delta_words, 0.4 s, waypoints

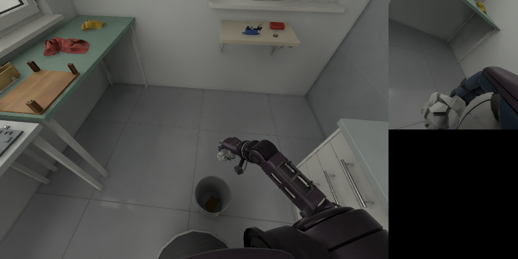R 125 592 334, -7 99 10, -58 -12 80, 27, tips 12 19 105, 18 60 106, 3 59 105, -10 53 102, -23 55 92. Base. Head -16 52. Camera 1377, 0 79 61, 100 0 0

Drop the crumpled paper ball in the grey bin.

R left 2 down 108 away 1 tipnear 6 tipright 5 close 3t500502500i500497499m500501500r500500500l500500500 B500500500
